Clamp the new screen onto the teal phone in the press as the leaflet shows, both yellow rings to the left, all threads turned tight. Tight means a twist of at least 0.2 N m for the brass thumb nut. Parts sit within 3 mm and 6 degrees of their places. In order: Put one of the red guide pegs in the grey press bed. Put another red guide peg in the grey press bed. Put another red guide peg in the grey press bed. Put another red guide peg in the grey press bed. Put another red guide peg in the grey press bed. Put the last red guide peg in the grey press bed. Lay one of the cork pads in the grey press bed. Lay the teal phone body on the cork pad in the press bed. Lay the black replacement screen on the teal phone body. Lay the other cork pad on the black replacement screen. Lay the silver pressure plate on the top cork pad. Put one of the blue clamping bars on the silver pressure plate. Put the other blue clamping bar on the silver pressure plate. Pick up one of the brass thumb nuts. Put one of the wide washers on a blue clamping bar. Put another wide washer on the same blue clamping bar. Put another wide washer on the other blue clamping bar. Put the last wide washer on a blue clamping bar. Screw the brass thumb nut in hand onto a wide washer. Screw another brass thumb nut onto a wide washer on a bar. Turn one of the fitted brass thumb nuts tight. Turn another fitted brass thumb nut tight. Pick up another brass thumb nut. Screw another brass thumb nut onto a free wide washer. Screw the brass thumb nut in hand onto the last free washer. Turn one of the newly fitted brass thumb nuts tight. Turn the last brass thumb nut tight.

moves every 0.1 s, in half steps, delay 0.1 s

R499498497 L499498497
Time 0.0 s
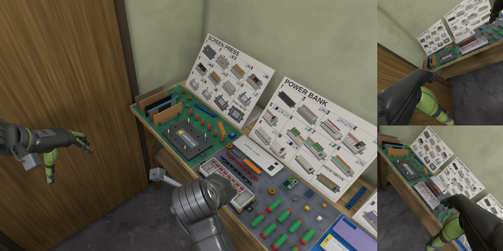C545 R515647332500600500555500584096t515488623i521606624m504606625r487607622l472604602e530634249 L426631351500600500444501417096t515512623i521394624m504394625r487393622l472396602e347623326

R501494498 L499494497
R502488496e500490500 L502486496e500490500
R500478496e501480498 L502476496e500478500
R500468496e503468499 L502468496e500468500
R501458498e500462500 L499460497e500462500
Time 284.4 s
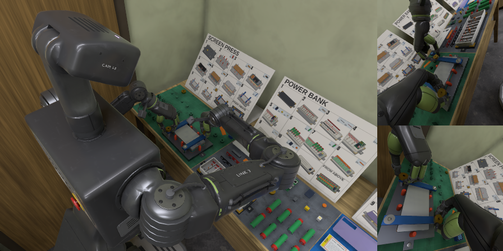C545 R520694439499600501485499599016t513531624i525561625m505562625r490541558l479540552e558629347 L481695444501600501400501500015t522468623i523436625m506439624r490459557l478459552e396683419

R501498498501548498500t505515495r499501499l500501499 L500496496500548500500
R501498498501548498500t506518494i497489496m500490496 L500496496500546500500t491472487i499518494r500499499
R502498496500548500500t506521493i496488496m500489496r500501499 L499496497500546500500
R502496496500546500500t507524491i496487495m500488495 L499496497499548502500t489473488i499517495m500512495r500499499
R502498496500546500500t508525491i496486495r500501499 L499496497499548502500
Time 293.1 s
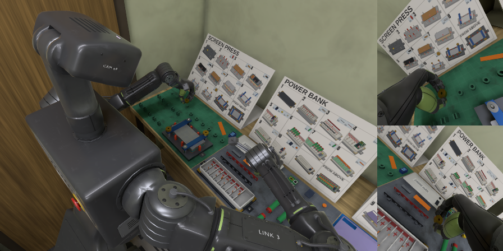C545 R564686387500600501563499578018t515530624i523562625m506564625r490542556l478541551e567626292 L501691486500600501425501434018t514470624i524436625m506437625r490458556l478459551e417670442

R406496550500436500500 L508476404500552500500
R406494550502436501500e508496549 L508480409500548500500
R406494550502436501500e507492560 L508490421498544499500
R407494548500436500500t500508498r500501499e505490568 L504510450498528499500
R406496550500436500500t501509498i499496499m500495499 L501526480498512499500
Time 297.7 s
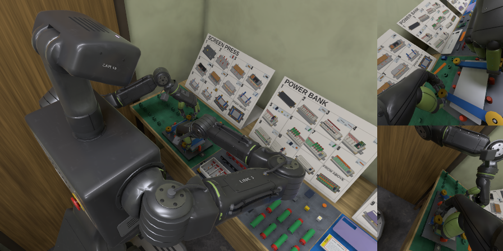C545 R498693421500600504445497583017t515530624i524561625m507564625r490543556l478541551e560632342 L503693462504600496400504503018t515470624i524436626m506437625r490457556l478459551e410669443

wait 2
Rt501505499i499497500m500497499 L500498496503500499500t500496499i500503499m500501500
R501500498499500502500t500499500i500500501m500499500 Lt501500500i500501500m500501500
Rt500498500i500502500m500502500 Lt500502500i500498500m500498500
R503500499500500500500t500496500i500504500m500504500 L501500494499500502500t500504500i500495500m500496500
R516498508498500499500t500494500i500508500m500507500r500499502l500499502 L501498478504500505500t500506500i500494500m500493500r500501502l500501501
R525496518493500501500i500508500m500505500r500497503l501497503 L504496466508498506500t500506500m500493500r500500504l501503503
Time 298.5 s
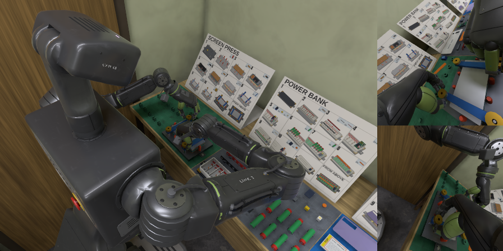C545 R499693422500600504445497583022t515528624i524564625m507566626r490543556l478541551e560632342 L503693461504600497400504503023t515472624i524434626m506435625r490457556l478459551e410669443

R513494523t500497500i500506499r500499505l500498505e493484521 L514496474t500503500r500501504l501502505
R490496519i500502500m499500500r500499503e489492526 L524496493502500501500m500499501r500503504
R460498495i500499500r500500502l500500502 L518496530i499500500r500503504
R446498465r500500502l501500502 L502498560m500501500r500501505l500500502
R466498445t503502500r500500502 L474496557
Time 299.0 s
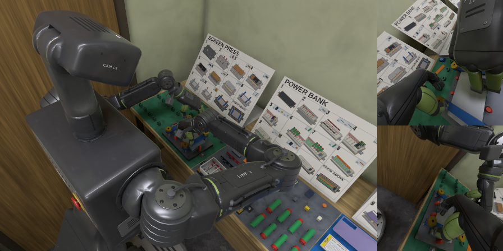C545 R499693425500600500445500583035t513521625i524571625m506571626r490541561l478539556e559630347 L507693459500600500400500502036t519480625i524429626m506429626r490460562l479461556e414669443

R505498448t504506500r500500502l501500502 L454496523t494492499r500500502l500500502
R550498488t501502500r500500502l500500502 L462498464t498497499r500500501l500500502
R567498531r500500502 L490498420t500499500
R540498548r500500502e492486523 L524500433i501507499
R488498539m500497499e480494542 L544500481m501506499
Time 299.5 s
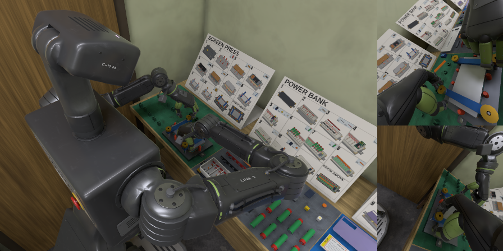C545 R502693421499600500444499583035t515524625i525574626m506573626r490541564l478539559e562629341 L500692460502600501400502501036t514476624i523426626m505424626r490460566l478461559e407669443

R447498506r500499501 L536496535i500501500
R440498473 L509498564
R466498448 L475498555
R504498450t504505499 L454496523t493493499
R550498488t501501500 L463498462
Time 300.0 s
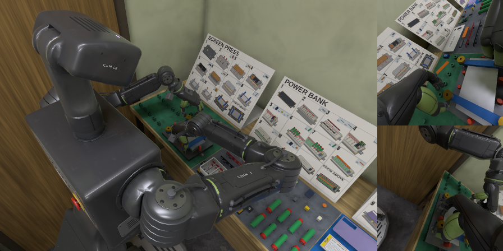C545 R494693420500600500445499583033t514522625i524570625m506570625r490540566l478539559e559630345 L505693466501600500400501502034t516479625i523430626m506430625r490460566l478461559e412667445

R570498530 L490498420t500499500
R542500549e491486525 L524500433t501500500i501506499
R487500541e479496543 L544502481i500504499
R447498506 L536498535i500501500
R441498471 L507498563
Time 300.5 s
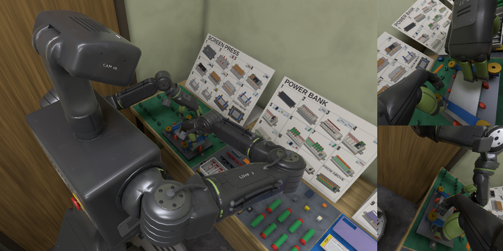C545 R501693425499600500445499583032t515523625i524571625m506570625r490540566l478539559e560628346 L505693457501600501400501502032t515476625i524430625m506430625r490460566l478461559e412669443

R465496447 L475496555
R505498448t504505499 L456496524t492493499
R551500489t501502499 L463498462t498497500
R569498532 L489498419t500499500
R542498549t499500500e491484525 L523500435i501506499
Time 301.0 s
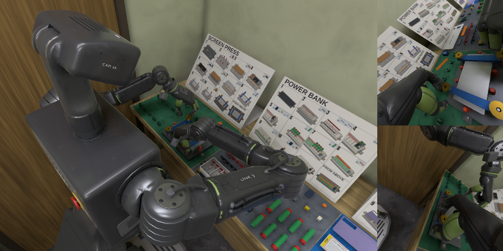C545 R498693418499600501444499583034t516524624i524570625m507575626r490540566l478539559e562629341 L500693464502600501400502502034t514476624i523424627m506430625r490460566l478461559e407667445

R490498540e479494543 L544500481
R448498509 L536496535
R440498473 L508498561t500501500
R465498447t503501500 L475496555
R503498447t505505500 L455496526t492493499
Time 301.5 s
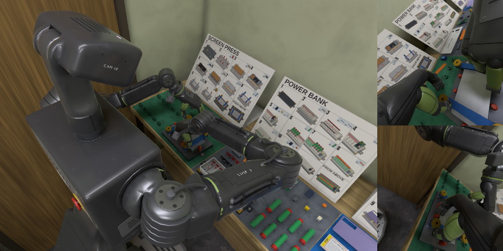C545 R496693423500600500445500583036t511519624i524570625m506570625r490540566l478539559e559628347 L506693463500600500400500502038t521483625i524430626m506430625r490460566l478461559e414668445

R550498488 L462498464t498497499
R570498530 L489498419t500499500
R542500549t499500500e491484525 L524502433
R489498542t500499500 L545502479
R449498507 L536496535
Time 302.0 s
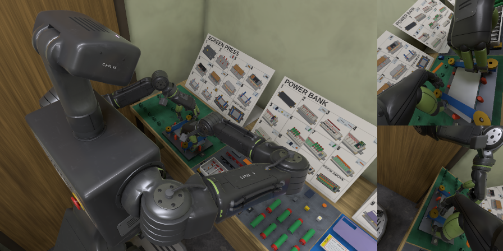C545 R503693423499600500445499583032t515524624i524572626m506570625r490540566l478539559e561626344 L502693457501600501400501502033t515477624i524429626m506428626r490460566l478461559e408669443

R441498471 L508496561
R465498447 L475496555
R504498450t504505500 L456496524t493493499e466496500
R551500489t501502500 L463500462t498497499e463510485
R570498530t500501500 L489498419t500499500e482518479
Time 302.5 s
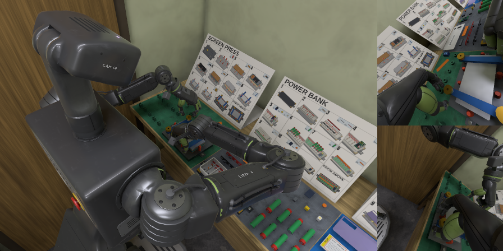C545 R495693417500600500445499583032t515523624i524570625m506570625r490540566l478539559e561628343 L502693467501600500400501502032t515477625i524430626m506430625r490460566l478461559e410667445

R540498548 L521500434e519516485
R487498541 L544500481
R449498507 L536496535
R443498472 L507498563
R466498448e509502482 L475496555
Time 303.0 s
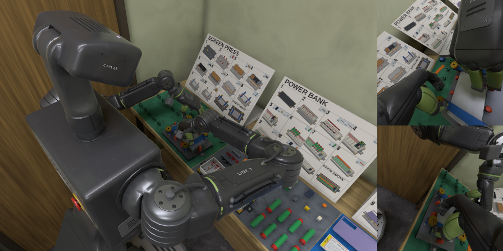C545 R499693425500600500445500583033t513522624i524570625m506570625r490540566l478539559e559626348 L507693459500600500400500502034t519479625i524430626m506430625r490460566l478461559e414669443

R502498449t504505500e521492464 L456496524t493493499
R549498490t501501500 L463498462t498498499
R570498530 L489498419
R543500548m499496499 L524502433
R488500539 L544502481t501501500
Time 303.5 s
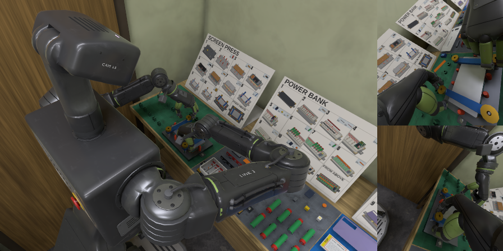C545 R502693421499600500444499583035t515523625i525575626m507572626r490540566l478539559e562624343 L500693460502600501400502501036t514476624i524427626m506424627r490460566l478461559e407669443

R448498509 L537496533
R440498473 L508498561
R465498447 L475496555t496497500
R505498448t504505499e520498463 L453496525t493492499
R551498489t501502500e517482473 L463498462t498497500
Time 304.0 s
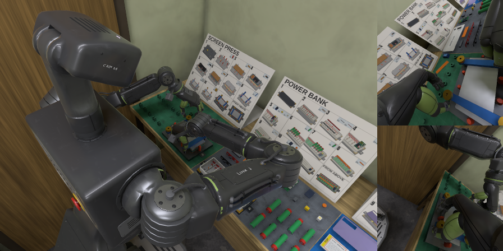C545 R494693420499600500445499583033t514522625i524570625m506570625r490540566l478539559e560626346 L505693466501600500400501502034t516479625i524430626m506430625r490460566l478461559e412667445

R569498532e507476495 L491498418
R540500548e490488524 L524500433
R488498539e478500541 L544502481t501501500
R449496507e480508533 L536496535
R440498473e493512510 L508498561
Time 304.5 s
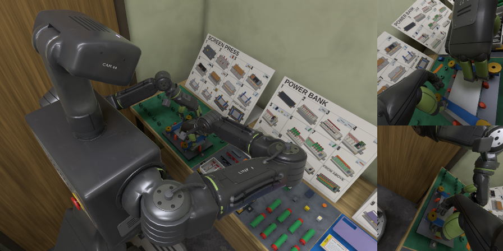C545 R501693425499600500445499583032t515524625i524571625m506570625r490540566l478539559e560623347 L505693457501600501400501502032t515476625i524430626m506430625r490460566l478461559e411669443

R465498447e509504482 L475496555
R505498448 L454496523t493492499
R551498489 L463498462t498497500
R569498532 L490498420
R542500549 L523500435
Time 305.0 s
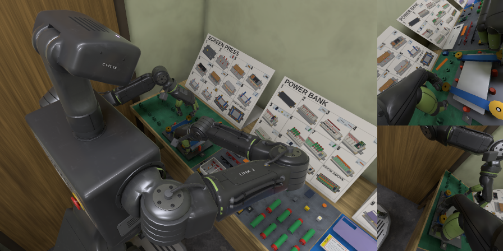C545 R498693418499600500444499583034t515523625i524570625m507575626r490540566l478539559e562623343 L500693464502600501400502502034t515476624i523424626m506430625r490460566l478461559e407668444

R493500544 L543502475
R475498525 L537496499
hold
hold
hold
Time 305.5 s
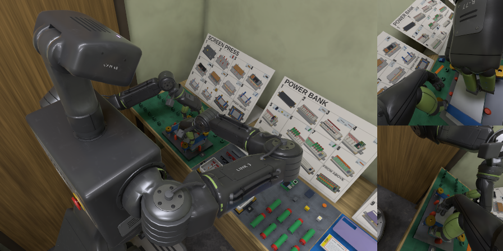C545 R501693427499600500445500583032t515523625i524570625m506570625r490540566l478539559e559623349 L507694457501600500400501502032t515477625i524430626m506430625r490460566l478461559e413669443

R471498478 L501498532
R449498459 L498498564
R466498445e509504482 L474496558
R504498450t505505499e521492464 L455496526t493493499
R550498488t501501499 L463500462
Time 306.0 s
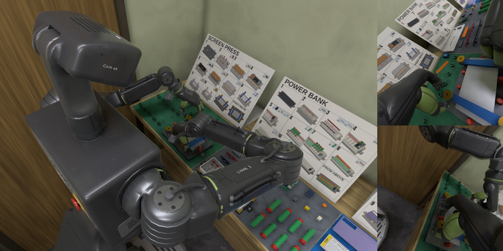C545 R494693420499600500445499583033t514522625i524570625m506570625r490540566l478539559e560624347 L505693466501600500400501502034t516479625i524430626m506430625r490460566l478461559e412667445

R567498531 L489498417t500500499
R540500548t499499500 L522500433t501500500
R488498539 L545502479
R447498506 L538496536
R442498474 L509498564
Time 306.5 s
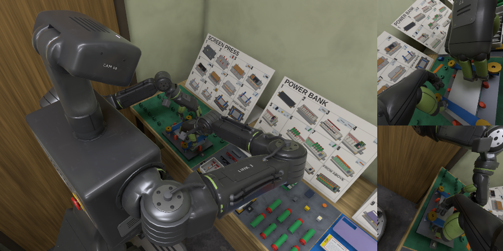C545 R501693425499600500445499583032t515523624i524570625m506570625r490540566l478539559e560622348 L505694457501600501400501502032t515477624i524430626m506430625r490460566l478461559e411669443

R466498448e509504482 L474496557t495498499
R504498450t505505500e521496464 L453496525t492493499e465496502
R550498488t502502500e518484471 L462498461e463512485
R568500529t500501500e505480496 L489498417t500499500
R540500548e491484522 L524500433t501500500
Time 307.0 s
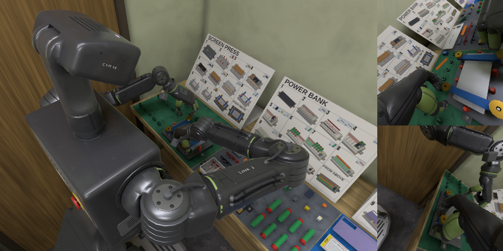C545 R498693418499600500444499583034t516523624i524570625m507575626r490540566l478539559e562621344 L500693465502600501400502501035t514476624i523424626m506430625r490460566l478461559e407668444

R488498539 L544502481i500504499
R449498507 L537496533i500501500
R442498474 L510496562
R465498450t503501500 L475496555i500499500
R504498450 L453496525t492493499
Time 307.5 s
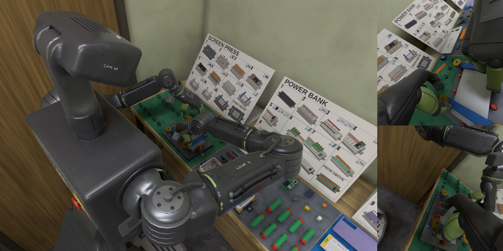C545 R496694423500600500445500583036t511519624i524570625m506570625r490540566l478539559e559621350 L507694463500600500400500502038t521483625i524430626m506430625r490460566l478461559e414668444

R550498488 L463498462t498497500
R568498529e504476497 L490498420t500499500
R540498548e491480522 L524500433t501500500i500506499
R490498540e479494539 L545502479i500504500
R449498507 L537498533i500501500
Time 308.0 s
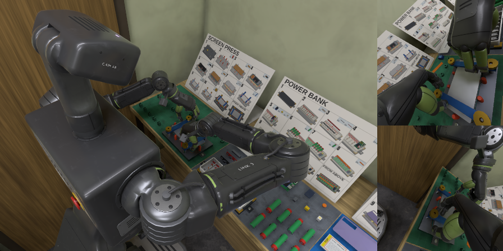C545 R503693423499600500445499583033t515523624i524572626m506571625r490540566l478539559e561618347 L502694457501600501400501502033t515476624i524429625m506428626r490460566l478461559e408670442

R440498473 L508496561
R465498450 L474494557
R506498451t503505500 L452496531503500499500t491494499
R551498489t500501500 L464500465t496497499
R570498530500498500500 L489498419500498500500t499499500
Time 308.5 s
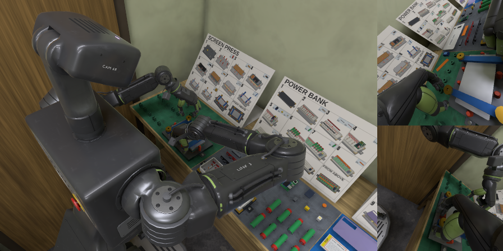C545 R495694417500600500445499583032t515523624i524570625m506570625r490540566l478539559e561620346 L501694467501600500400501502032t516477624i524430625m506430625r490460566l478461559e409667445

R547498539501490498500 L512500431499488502500
R507498526501478498500 L524502472499472502500i500505499
R472498501500458500500 L518496514500448500500i500501500
R466498484500446500500 L503496533500434500500
R479498484502464501500 L499498524500454500500
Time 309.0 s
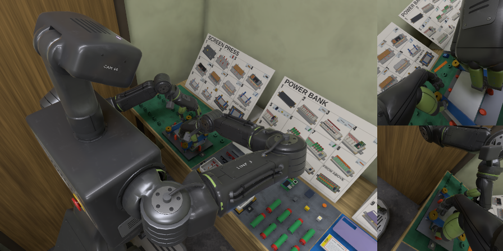C545 R501694423500600500431500572032t515523624i524570625m506570625r490540566l478539559e559618349 L504694458500600501402500479031t515476624i524430625m506430625r490460566l478461559e410672441

R493498492502486501500 L499498506
hold
hold
hold
R501500498t500506500i500495500m500494500 L499500497502500501500t500495500i500505500m500505500
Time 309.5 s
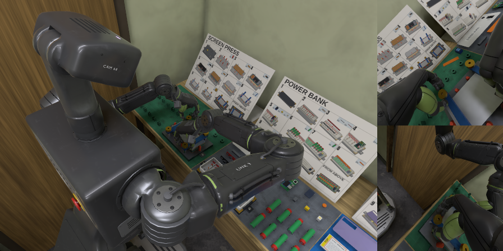C545 R499694421499600501419499559032t515523624i524570625m506570625r490540566l478539559e559621349 L503694462500600500408500460032t515476624i524430625m506430625r490460566l478461559e411673439

R499502497497500501500t500510500m500490500
R499500497500500500500t500505500i500495500m500495500 L500500496t500495500i500505500m500505500
Rt500504500i500495500m500498500 Lt500495500i500505500m500505500
Rt500501500i500497500 Li500505500m500505500
Rt501514496i499495498m500492497r500500499l501500499 Lt501488496i499506498m500505497r500500499l501500499
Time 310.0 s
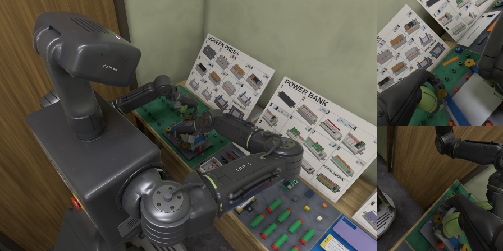C545 R499694421499600501419499559020t515529625i524564626m506564626r490540566l478539559e559622349 L503694461500600501408500460020t515471625i524436626m506436626r490460566l478461559e411673439

Rt503526490i498489496m499486494r500500497l501501498 Lt503475490i498511495m499511494r500500497l501500498
R499498497500504500500m499487495l501500497e498492504 L499498497500504500500t504469486i497514494m499514492l501500497
R499498497501520498500t502524491m500487495r500500497l501500497e500474504 L499496497501520498500t504469486i498515494m499515493r500500497e496494503
R501498498501538498500i498489496m500486494r500500497l500500498 L501496498501536498500t504469486r500500497l501500497
R501498498500544500500t502527489i498488496m500485493r500500497l500500498 L501494498500544500500i498516494r500500497
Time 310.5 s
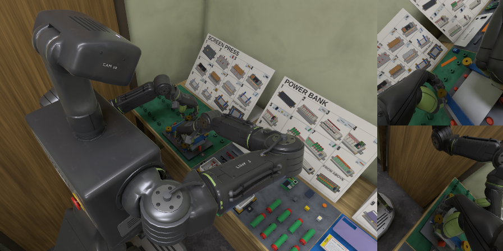C545 R499694421500600501426500567016t515531624i524562625m506564625r490540562l479539556e559619349 L503694461500600501405501469016t517468623i524437625m505438624r490460563l479461556e410673439

R499498497499546502500t504529488i498487496m499483493r500500497l500500498 L502496496500546500500t501469486r500500497l500500498
R501498498500548500500t505531487m499482492r500500497l500501498 L502496496498546499500t499469486r500500497l500500498
R501498498500548500500t506530487i498489496m498483492l500501498 L502494496498546499500
R501498498500548500500t507528489i498491497m498484493r500501498l500501498 L502496496500546500500t497470486m501513494r500499498l500499498
R504498497500548500500t508525491i498493497m498486494 L499496497500548500500
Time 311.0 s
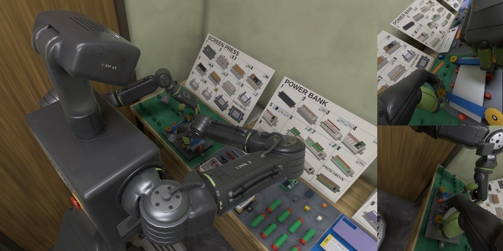C545 R498694421499600500460500592016t511531624i524560625m507564626r490540558l479540553e560619348 L503694462500600500401500512015t519468624i525437625m505438624r491460559l479461553e410668445

R503498499502548501500t509523492m499485494l500501499 L499496497500548500500t496471487i497515495r499499499
R501498498501548498500t509520493i498493497m500486494r499501499l500501499 L500496496500546500500
R501496498501546498500i498493498m500487495l500501499 L500496496500546500500t495472488m500512495r499499499l500499499
R501498498500546500500t509519494r499501499e484522517 L500496496500548500500
R501498498500548500500t509520493r500502499 L500496496500548500500t494473488i497515495r500499499
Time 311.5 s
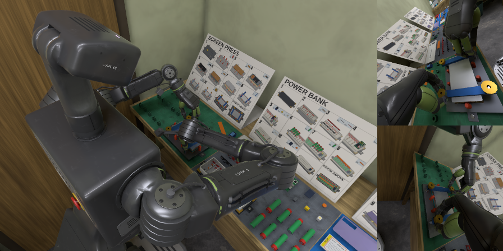C545 R498694421499600501503499600016t512532624i525561625m506564626r490541557l478542551e558630348 L503694462501600500415500552015t520468624i524437625m506438624r490459557l478459551e416663449

R501498498500548500500 L499496497500548500500
R503498499500548500500t510520493 L501496498502548501500t492474489i498514495m500511495r500498499l500499500
R504498497498548499500e473518529 L501496498502546501500
R504498497499546497500 L501496498500546500500t489475489
R504498497499548497500t511519493i497492497 L501496498500548500500t488475489i498512495
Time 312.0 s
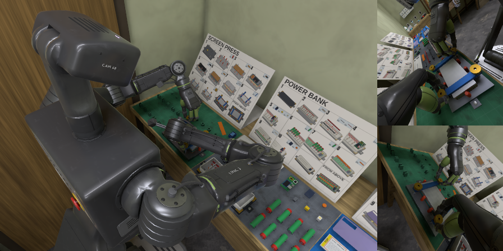C545 R499694421499600501545500589016t512531624i525562625m506562625r490543556l478542551e552636354 L503694462501600501445500583015t522468623i524438625m505438624r490457556l478458551e426659452

R496498498500548500500m500491496 L500496496500548500500t490475489m500510495
R494498499500542500500e468516526 L498496495500544500500m500509496
R494498499500526500500t512521493i498490497m500494497 L497496494500528500500
Rt514523492i498489496 L497496494500512500500t493472488i497516495m501510496
Rm499492496 Lt493472487i497516494m501511495
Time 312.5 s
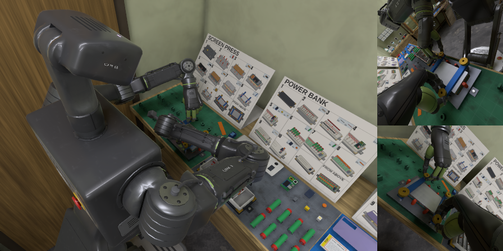C545 R499694421500600501572500569015t510531624i524562625m506559624r490543556l478542551e545641360 L504694462501600500475500597015t517468623i524436625m505439624r490457556l478458551e435654453

Rt515523492i497489496 Lt492471487
Rt516523492m500493497 Lt492472487m501510495
R496496500i497488496
Lt492473488
hold
Rt512517495i497491497m500495498 Lt496480492i498512496m500507496
R496498500501500503500t504506499i499497499m500498499 Lt497493498i499504499m500503499
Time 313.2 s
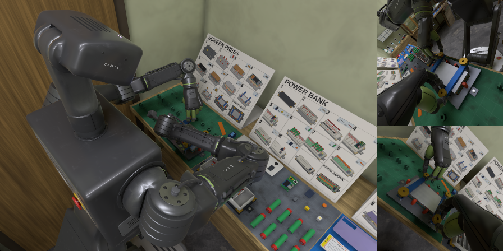C545 R499694421500600501572500569014t511532624i525563625m506559624r490543556l478542551e544641360 L504694462501600500476500597016t517468623i524437625m505439624r490457556l478458551e435654453

Rt500499500i500501500m500501500 L496496495503502499500t500501500i500499500m500499500
Rt500497500i500503500m500503500 L496496495502502501500t500503500i500497500m500497500
R494498499500496500500t501495500i500505500m500505500 L496498495499496502500t499504500i500495500m500494500
R494498499498478499500t504493500i500508500m500510500r500498504l500499504 L497498496499478502500t498506500i500494500m501492500r500502503l501502503
R496498498498458499500t505494500i499505500m500511500r500499504l500499503 L499498497502458501500t498505500i500496500r500503504l500501503
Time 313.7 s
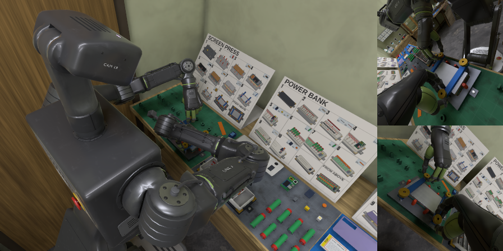C545 R499694421499600501571500571023t510527624i525567625m506564624r490543556l478542551e545641360 L503694461501600500474500596024t517473624i524432625m505435624r490457556l478458551e435654453

R499498497500438500500t504497500i499502500m500508500r500498507l501498506e542470468 L499500497502440501500m501496501r500501505l501502505
R502498496500426500500m500502501l500500503 L499498497500426500500r500501503l500501503
R502498496500420500500m500498501r500500503l500500503e549458456 L499498497500418500500l500500502
R500498496501416503500r500500502l500500502 L499496497501418498500r500500502l500500502
R500498496499418502500r500500502 L499498497501420498500r500500502
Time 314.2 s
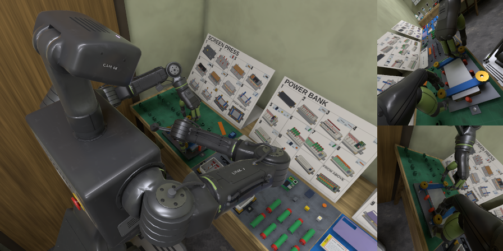C545 R499694421500600500514500599033t514523624i524571625m506571625r490541563l478540557e555633351 L503694461500600501421500561033t515477624i524430625m506429625r490460562l478460556e421661451

R499498497500426500500e522446484 L499498497500428500500r500500502
R501498498502442501500r500500502l501500501 L501498498498442499500r500500502l500500502
R503496499501460503500 L501498498498460499500r500500502
R501498498499480502500 L499498497500480500500r500500502l501500501
Rl500499501
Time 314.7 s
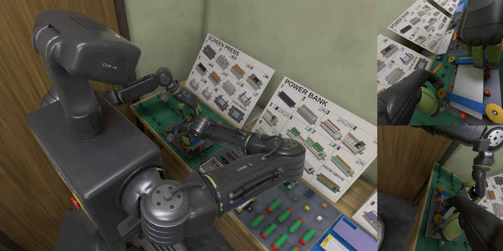C545 R499694422500600501461499592033t514523624i524571625m506570625r490541566l479540559e560621347 L503694462501600500401501513033t515477624i524430625m506429625r490460565l478460559e410666446

Ll501501501
L500498496500500500500
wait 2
Rt501505500i500495500m500495500 L499498497502500501500t500496500i499505500m500506500
R499498497501500503500t501511500i500490500 Lt500498500i499501500m500501499
R499498497502500501500m500495500 Lt501487498i499506499m500506498r500500498l500499498
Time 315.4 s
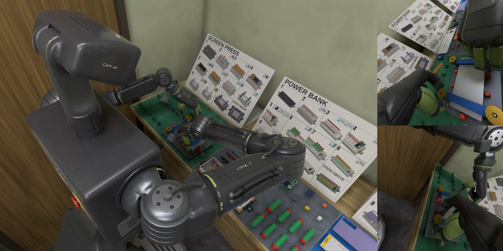C545 R499694421499600500460500592028t515525624i524568625m506568625r490541566l478539560e560620348 L503694461501600501401501511029t515476624i524432625m506432625r490460566l479461560e410666446

R500498496501500498500t500503500i500495500m500495500 Lt499493500i500504500m500505500r500500501l500500499
R499498497t500499500i500499500m500499500 Lt499496501i500503501m500503501r500500501
Rt501512496i499492497m500494497r500500498l500500499 Lt499505501i500497501m500503501r500500501l500500501
Rt503527490i498486495m500489494r500500497l501500497 Lt501490497i499504498m500504498r500500499l500500499
R500498496500502500500t504536484i497482493m499485493 L501498498500502500500t502477491i499511496m500510495r500500497l500500498
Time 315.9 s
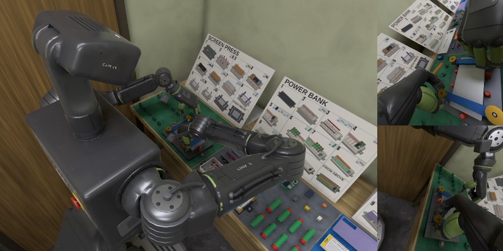C545 R499694421500600501460499592018t515529624i524563625m506563625r490541565l478539559e560620348 L503694462501600501401500511022t515472624i523434626m506436625r490460566l479461559e410666446

R500498496500518500500t504531487i497484494m499488495r500500497l501501497 L499498497500520500500t503474490i499513496m500510495l501500497
R499496497500538500500t503523492i497486496m500491497r500500497l501501497 L499496497500538500500t502478492i499510497r500500497
R501496498500546500500m500490496r500500497 L500496496500544500500t502478492i498512496m499510496r500500497l501499497
R501496498501546498500t507526490i497486495m500488495r500500497l500500498e488530510 L500496496500546500500t500477491i498514496m499511496r500500497
R501498498501546498500t509528489m499487494r500500497l500500498 L500496496500546500500t500473489i498515495m500512495r500500497l500500498
